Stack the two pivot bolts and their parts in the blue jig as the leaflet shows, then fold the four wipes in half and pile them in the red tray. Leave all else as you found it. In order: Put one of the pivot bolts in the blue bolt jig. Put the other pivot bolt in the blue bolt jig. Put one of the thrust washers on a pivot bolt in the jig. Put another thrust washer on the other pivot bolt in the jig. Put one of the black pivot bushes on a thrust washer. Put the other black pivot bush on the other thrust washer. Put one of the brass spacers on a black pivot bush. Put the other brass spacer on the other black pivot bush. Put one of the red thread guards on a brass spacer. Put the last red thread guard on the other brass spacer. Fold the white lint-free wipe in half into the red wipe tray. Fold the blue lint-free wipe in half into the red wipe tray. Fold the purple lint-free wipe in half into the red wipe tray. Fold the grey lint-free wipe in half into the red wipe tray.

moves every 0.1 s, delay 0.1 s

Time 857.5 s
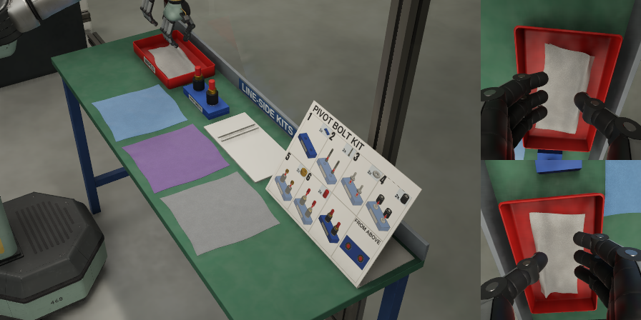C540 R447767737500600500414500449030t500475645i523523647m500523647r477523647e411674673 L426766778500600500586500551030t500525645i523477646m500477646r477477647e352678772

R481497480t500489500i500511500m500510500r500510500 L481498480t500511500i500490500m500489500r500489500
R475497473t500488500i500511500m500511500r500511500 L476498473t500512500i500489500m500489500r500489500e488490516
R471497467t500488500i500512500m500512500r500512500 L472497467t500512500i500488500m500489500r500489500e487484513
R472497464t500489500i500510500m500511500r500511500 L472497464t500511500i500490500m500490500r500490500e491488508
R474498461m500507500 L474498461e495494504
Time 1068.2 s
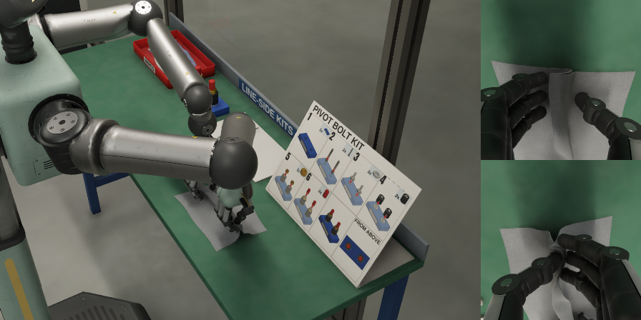C540 R498793539498600500412498453000t500493643i523506644m500511646r477504644e496687474 L477798578500600500588500547032t500526645i523476646m500476647r477476647e436690628

hold
hold
L498501501
L498503500
hold
L499501500
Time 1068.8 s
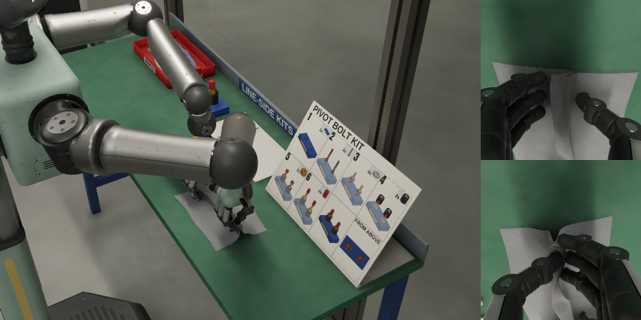C540 R498793539498600500412498453000t500493643i523506644m500511646r477504644e496687474 L477799578500600500588500547034t500526645i523475646m500475647r477475647e436690628

hold
hold
hold
L498500500
L499501500
L499502501
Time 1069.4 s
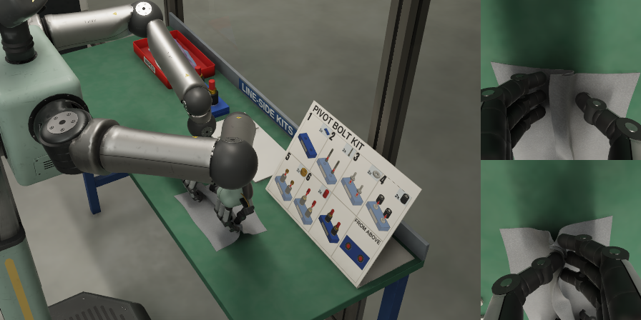C540 R498793539498600500412498453000t500493643i523506644m500511646r477504644e496687474 L476799578500600500588500547034t500526645i523475646m500475647r477475647e437691628

L499503501
L498503501
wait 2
Lt500497500i500503500m500503500r500503500
L499502501t500496500i500504500m500505500r500505500
hold
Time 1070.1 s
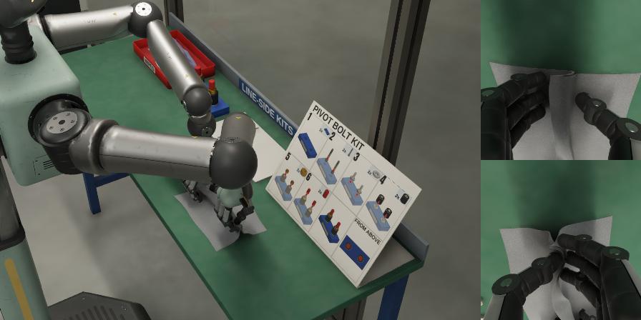C540 R498793539498600500412498453000t500493643i523506644m500511646r477504644e496687474 L477800578500600500588500547034t500526645i523475646m500475646r477475646e437691628

Lt500495500i500505500m500505500r500505500
Lt500500501i500505500m500506500r500505500
Lt500501500i500505500m500501500r500505500
Li500505500r500505500
Lt500500499i500505500r500505500
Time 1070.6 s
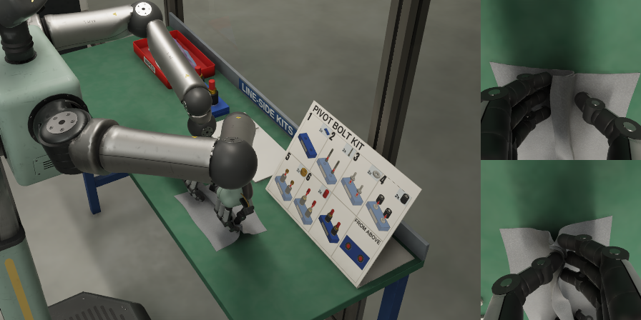C540 R498793539498600500412498453000t500493643i523506644m500511646r477504644e496687474 L477800578500600500588500547032t500526645i523481646m500476647r477482647e437691628

Li500505500r500505500
Li500505500r500505500
L499502501i500505500r500505500
Lt500501500i500505500r500501500
Li500506500
Li500506500
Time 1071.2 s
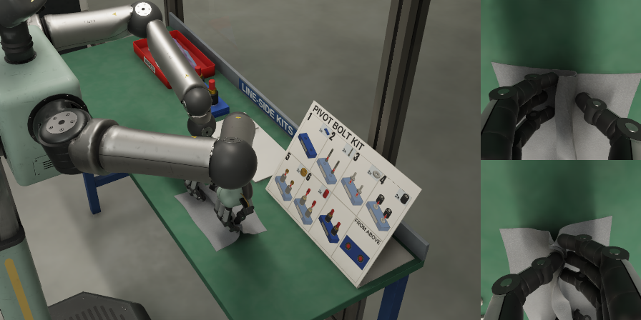C540 R498793539498600500412498453000t500493643i523506644m500511646r477504644e496687474 L476800578499600500588501547032t500527645i523488647m500477647r477487647e437691628

Lt500493499i500505498m500504499r500505499
Lt500485496i500508496m500509498r500509497
Lt500478492i500512494m500512496r500512495
L500501502t500482493i500512496m500511497r500511496
Lt500487495i500509497m500508498r500509497
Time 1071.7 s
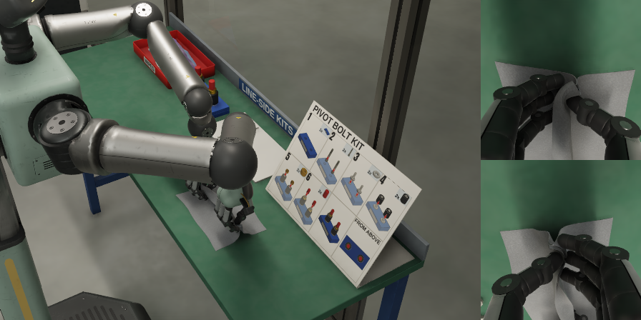C540 R498793539498600500412498453000t500493643i523506644m500511646r477504644e496687474 L477800578499600500588500547009t500513641i523496644m500486644r477496644e437691628

L499500501i500508498m500506499
R498499500 L500501501t500492498i500507498m500507499r500505499
L500502502m500507498
L501502502t500492497i500506498m500508498r500505499
Lt500491497i500506498m500509498r500506499
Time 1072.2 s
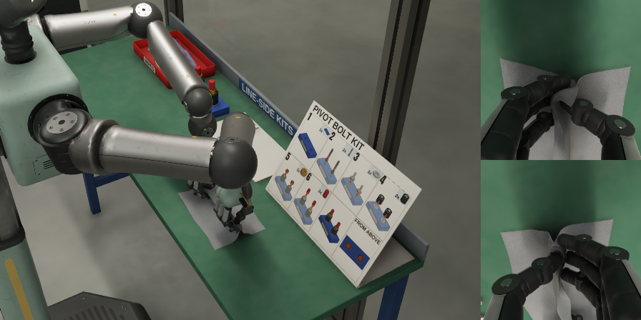C540 R497793539498600500412498453000t500493643i523506644m500511646r477505644e497687474 L477800578500600500588500547003t500508640i523501643m500487645r477500643e437691628

L502503503r500506498
Lt500491496m500510497
L502502503t500491496i500507498m500511497r500507497
Lt500491496m500512497
Li500505498
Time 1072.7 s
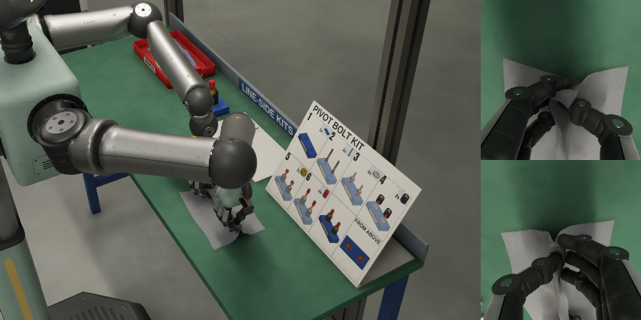C540 R497793539498600500412498453000t500493643i523506644m500511646r477505644e497687474 L478800578499600500588501547003t500506640i523505643m500486646r477502644e437691628

Lt500491496r500507497
Lm500513496
hold
Li500503499r500507497
hold
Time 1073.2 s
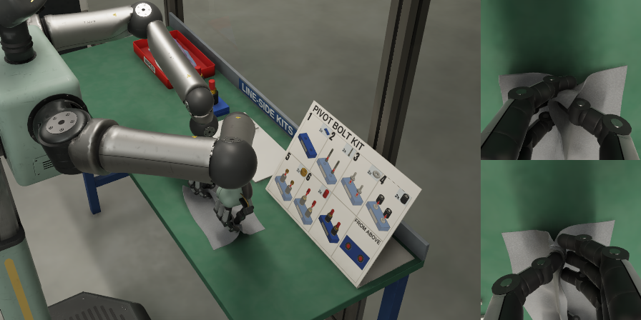C540 R497793539498600500412498453000t500493643i523506644m500511646r477505644e497687474 L478800578499600500588501547002t500506640i523507642m500486646r477502644e437691627

Lt500491496m500514496
hold
hold
R500497500 L501500502t500490495
R500495500 L501498502r500508497
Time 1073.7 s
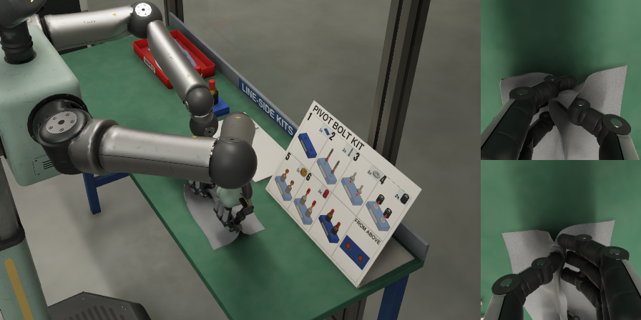C540 R498793539498600500412498453000t500493643i523506644m500511646r477505644e497687474 L478800578499600500588501547002t500506641i523508643m500486646r477503645e437691628

R499493500 L500496502
R498491500 L498493502m500513495r500507496
R498489500 L497490501r500507496
R498488500 L498489501
R498488500 L499488501t500489495
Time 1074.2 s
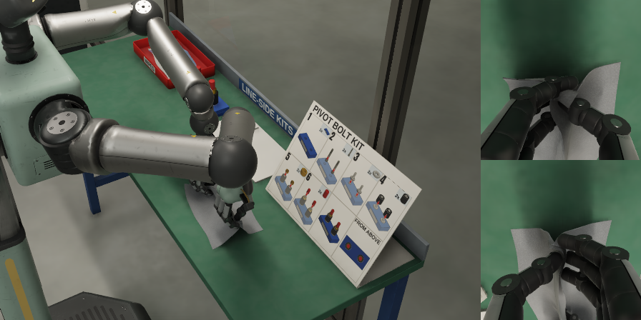C540 R498789539498600500412498453000t500493643i523506644m500511646r477505645e496685473 L478797578500600500588500547000t500506641i523509642m500488647r477504645e436689628

R499487500 L499487501
R499485500 L498485501m500513495
R499484501 L498484501
R499483500 L498484501t500489494
R498483500e498490499 L499484501
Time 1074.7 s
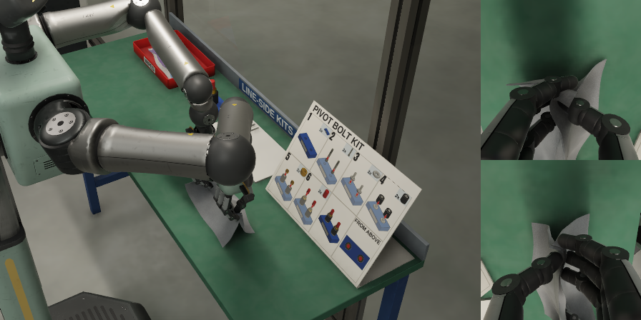C540 R498782539498600500412498453000t500493643i523506644m500511646r477505644e495682472 L478789579500600500588500547000t500506641i523509642m500487647r477504645e436685629

R498483500 L499483501
R499483500 L498483500
R499484500 L498485500
R499484500 L499485501
R499485500e498491500 L499485501
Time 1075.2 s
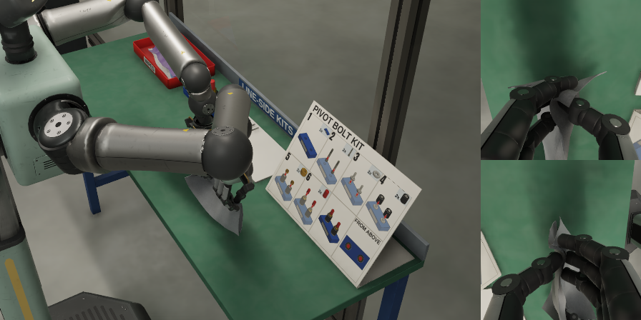C540 R498773539498600500412498453000t500493643i523506644m500511646r477505645e494678470 L478781579500600500588500547000t500505641i523509642m500487647r477504645e435680630

R498486501e498489501 L498487500
R498488501e498489502 L498489501
R499491500e498491501 L498491501
R499495500e499495501 L498495500
L499498500
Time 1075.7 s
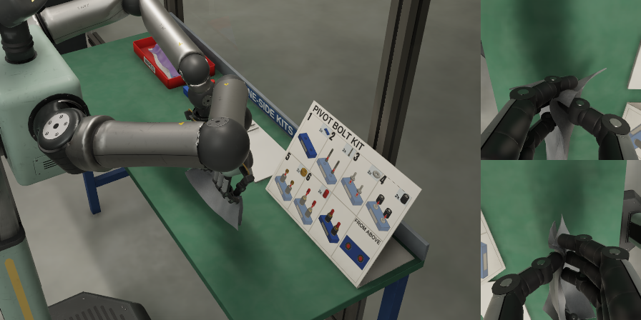C540 R498767539498600500412498453000t500493643i523506644m500511646r477505644e492673470 L478775579500600500588500547000t500505641i523509642m500487647r477505644e434676631

hold
hold
hold
hold
hold
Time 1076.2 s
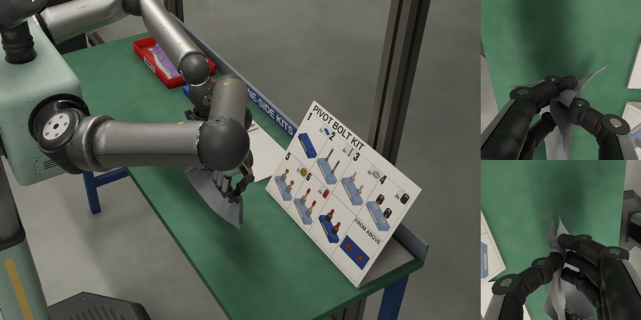C540 R498767539498600500412498453000t500493643i523506644m500511646r477505644e492672470 L478775578500600500588500547000t500505641i523509642m500487647r477505644e434676630

hold
hold
hold
hold
hold
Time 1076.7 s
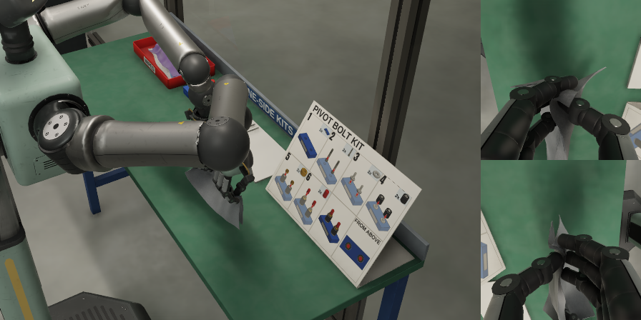C540 R498767539498600500412498453000t500493643i523506644m500511646r477505644e492672470 L478775578500600500588500547000t500505641i523509642m500487647r477505644e434676630

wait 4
Lt500490495r500505497
Lt500491496i500501500m500512496
Lt500492496i500500499r500504498
Lt500493496i500499500
Lt500493497m500511496
Lr500503498
hold
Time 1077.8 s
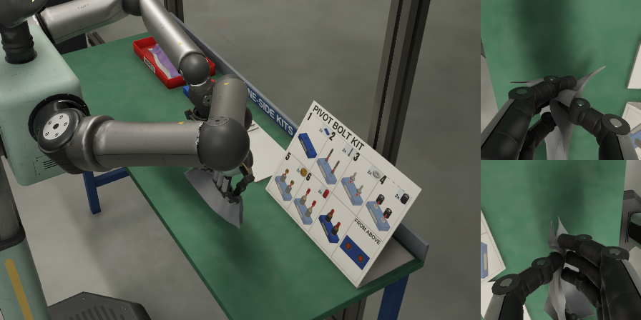C540 R498767539498600500412498453000t500493643i523506644m500511646r477505644e492672470 L478775578500600500588500547000t500506642i523508642m500488647r477505644e434676630

Lt500493497
hold
Lt500494497
hold
hold
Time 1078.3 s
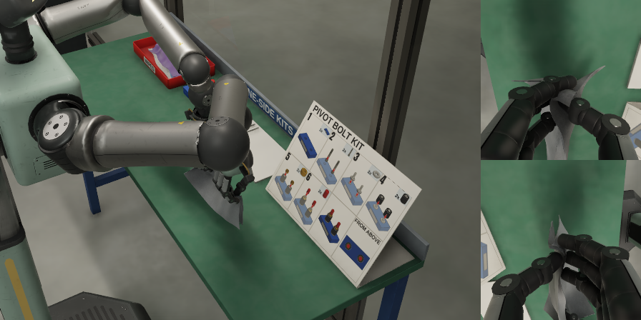C540 R498767539498600500412498453000t500493643i523506644m500511646r477505644e492672470 L478775578500600500588500547000t500506642i523508643m500488647r477504644e434676630

hold
hold
Li500498500r500500499
Li500496500r500496500
Lr500496500
Li500495501r500496500
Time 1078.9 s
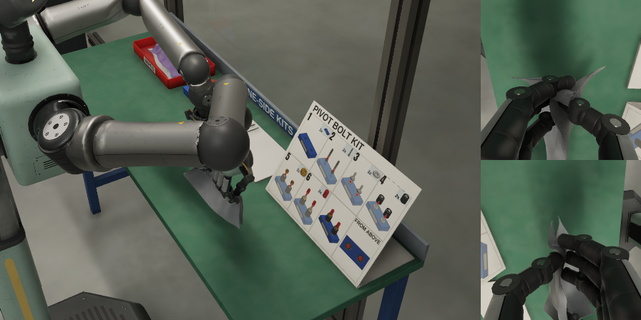C540 R498767539498600500412498453000t500493643i523506644m500511646r477505644e492672470 L478775578500600500588500547000t500506642i523506642m500488647r477501645e434676630

Li500494502r500496500
Li500494502r500495500
Li500494502r500496501
Li500494501
Li500495501
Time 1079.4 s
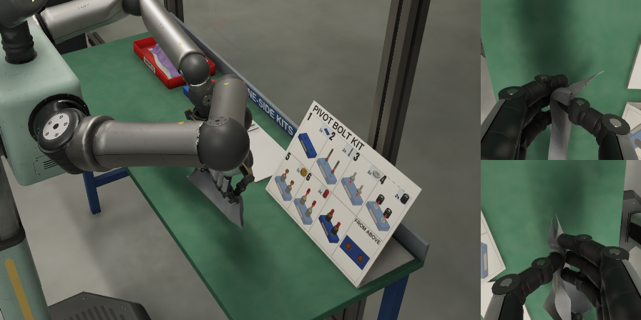C540 R498767539498600500412498453000t500493643i523506644m500511646r477505644e492672470 L478775579500600500588500547000t500506642i523498644m500488647r477495645e434676630

hold
hold
hold
hold
hold
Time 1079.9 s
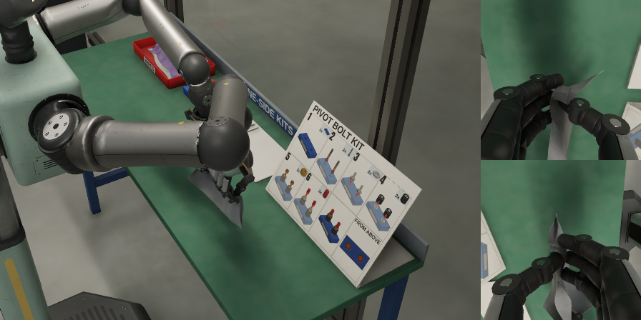C540 R498767539498600500412498453000t500493643i523506644m500511646r477505644e492672470 L478775579500600500588500547000t500506642i523494645m500488647r477494646e434676630

hold
hold
hold
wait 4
Lt500500502m500504500
hold
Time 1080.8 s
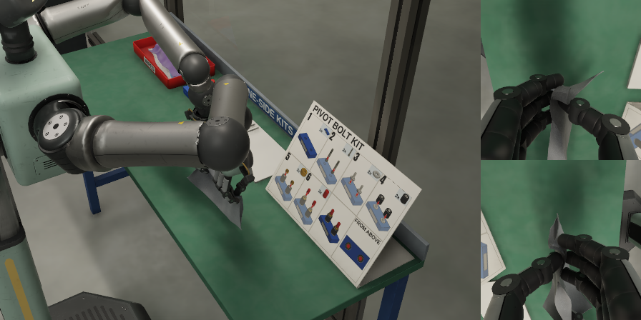C540 R498767539498600500412498453000t500493643i523506644m500511646r477505644e492672470 L478775579500600500588500547000t500506642i523494645m500488647r477494646e434676630

hold
hold
hold
hold
hold
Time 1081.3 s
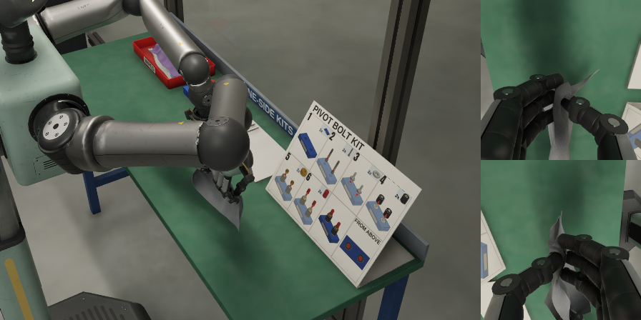C540 R498767539498600500412498453000t500493643i523506644m500511646r477504644e492672470 L478775579500600500588500547001t500507644i523494645m500489648r477494646e434676630

hold
hold
hold
hold
hold
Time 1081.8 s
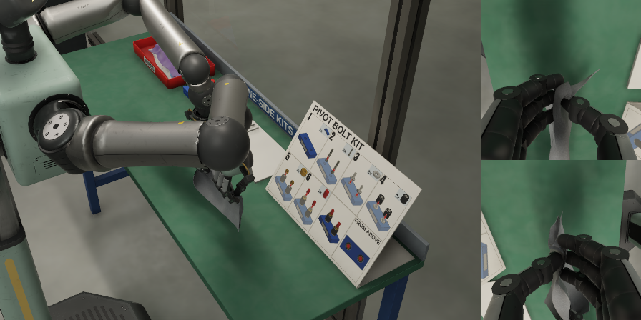C540 R498767539498600500412498453000t500493643i523506644m500511646r477504644e492672470 L478775579500600500588500547001t500507644i523494645m500489648r477494646e434676630

hold
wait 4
Lt500499501i500500502m500506499r500501501
Lt500497501i500502502m500509499r500503501
Li500503501r500504501
Lt500499500i500506500r500505500
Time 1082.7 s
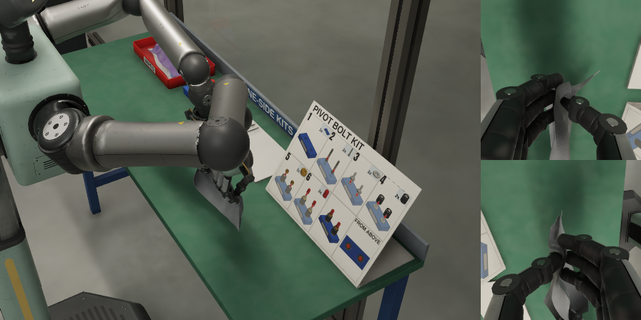C540 R498767539498600500412498453000t500493643i523506644m500511646r477504644e492672470 L478775579500600500588500547001t500508646i523494647m500489649r477495647e434676630

Lt500495498i500503499m500509496r500502499
Lt500488495i500505498m500513495r500505498
Lt500483492i500507496m500515493r500507496
Lt500482491m500516493r500507496
hold
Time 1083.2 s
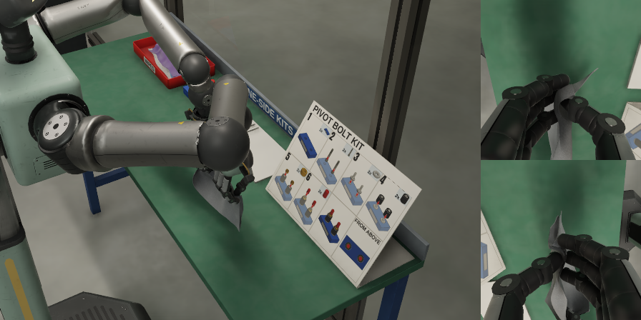C540 R498767539498600500412498453000t500493643i523506644m500511646r477505644e492672470 L478775578500600500588500547000t500506645i523501645m500489650r477500646e434676630

hold
Lt500484492
hold
hold
hold
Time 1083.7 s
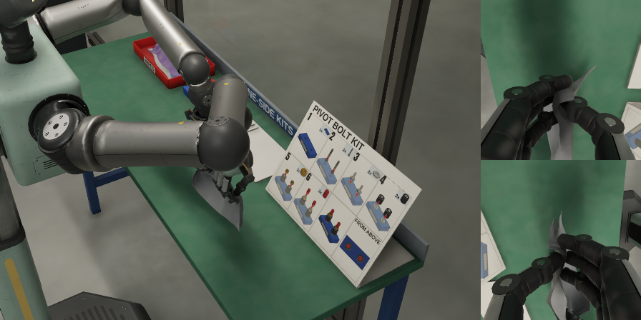C540 R498767539498600500412498453000t500493643i523506644m500511646r477505644e492672470 L478775578500600500588500547000t500506645i523503644m500488650r477501645e434676630

hold
hold
hold
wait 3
B500503500
B500510500
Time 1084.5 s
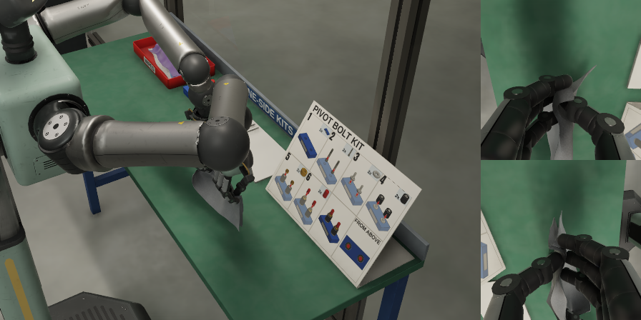C540 R498767539498600500412498453000t500493643i523506644m500511646r477505644e492672470 L478775578500600500588500547000t500506645i523503644m500488650r477501645e434676630

B500518500
B500525500
B500532500
B500539500
B500544500
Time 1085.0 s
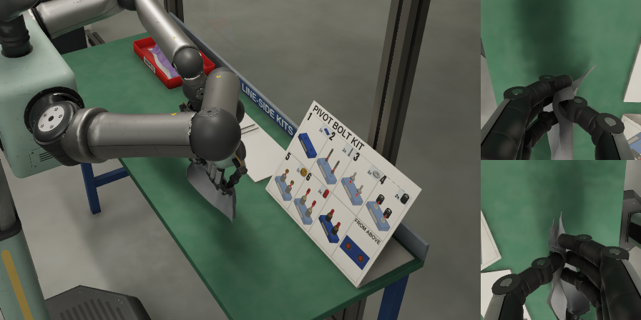C540 R492767548498600500412498453000t500493643i523506644m500511646r477505644e487672480 L473775588500600500588500547000t500506645i523503644m500488650r477501645e428676640

B501550500
B501555500
B500561500
B500565500
B501567500
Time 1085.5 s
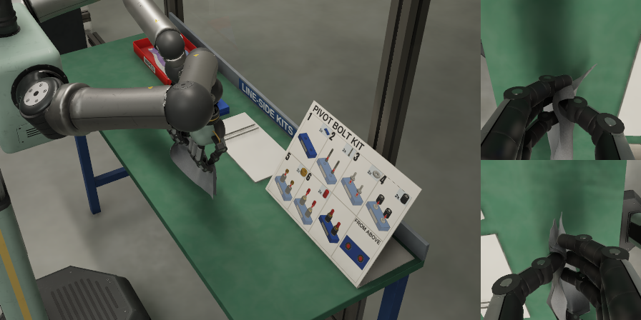C540 R480767569498600500412498453000t500493643i523506644m500511646r477505644e473672504 L461775609500600500588500547000t500506645i523503644m500488650r477501645e414676664

B501570500
B500571499
B500573499
B500571500
B500570500
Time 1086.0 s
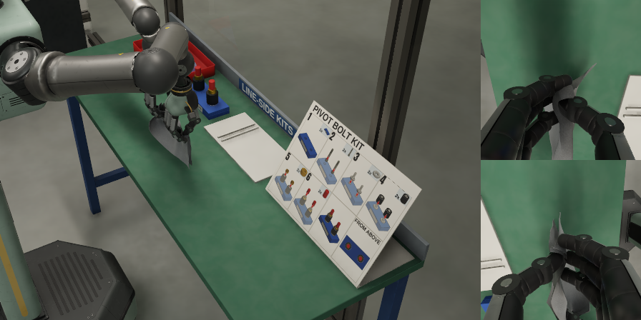C540 R459767605498600500412498453000t500493643i523506644m500511646r477505644e453672536 L439775644500600500588500547000t500506645i523503644m500488650r477501645e395676696

B501569500
B501566500
B500563500
B500559500
B500556500
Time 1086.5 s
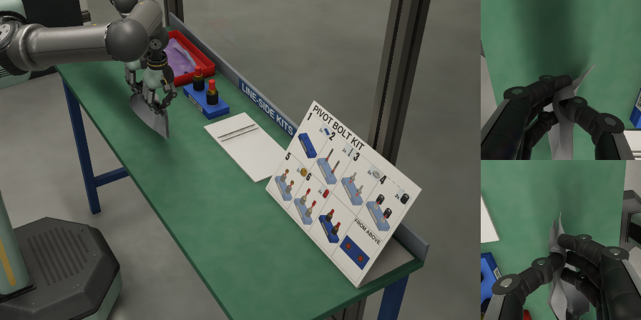C540 R440767637498600499412498453000t500493643i523506644m500511646r477505644e434672568 L420775677500600500588500547000t500506645i523503644m500488650r477501645e376676728

B500549500
B500544500
B501538500
B501531500
B500524500
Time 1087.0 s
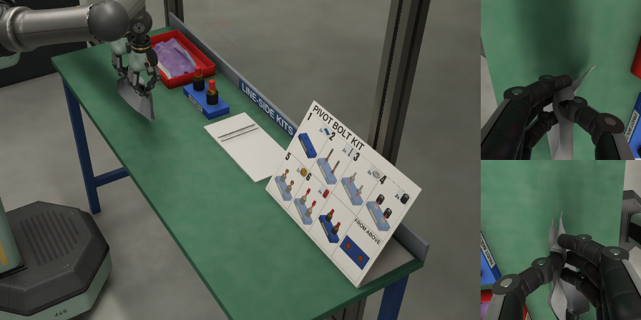C540 R426767659498600499412498453000t500493643i523506644m500511646r477505644e421672590 L407775699500600500588500547000t500506645i523503644m500488650r477501645e363676750

B500516500
B500509500
hold
hold
hold
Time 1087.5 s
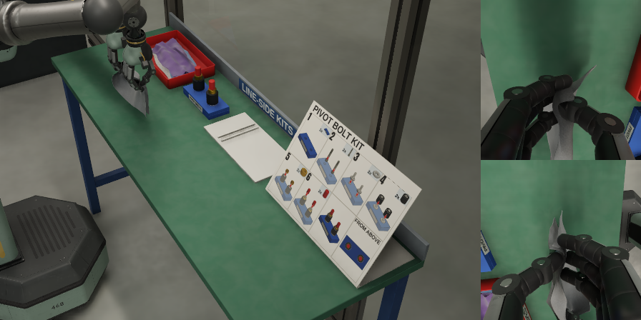C540 R422767666498600499412498453000t500493643i523506644m500511646r477505644e417672597 L403775706500600500588500547000t500506645i523503644m500488650r477501645e359676757

L498499501
hold
hold
hold
hold
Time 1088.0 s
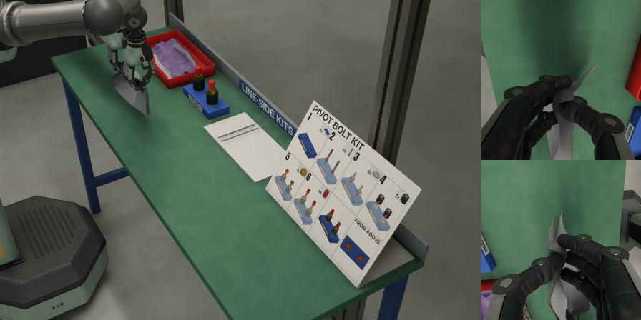C540 R422767666498600500412498453000t500493643i523506644m500511646r477505644e417672597 L403775706500600500588500547000t500506645i523503644m500488650r477501645e359676757

R499499500
hold
hold
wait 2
R498499501 L498499501
R495499505 L496499506
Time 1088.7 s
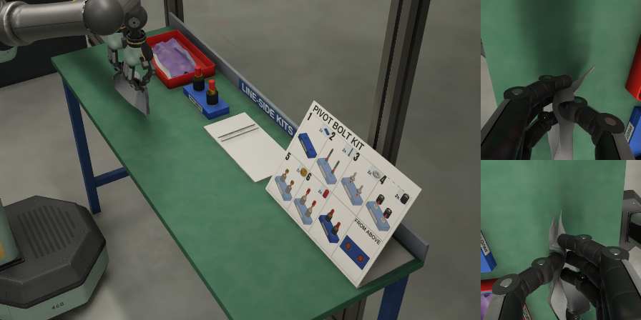C540 R423767666498600500412498453000t500493643i523506644m500511646r477505644e417672597 L403775705500600500588500547000t500506645i523503644m500488650r477501645e359676757

R493499511500500499500 L493499511500500499500
R491499514501500498500 L491499514
R491499515 L490500515501500499500
R491499515501499499500 L491500515501499499500
R491500516 L492500515501499499500
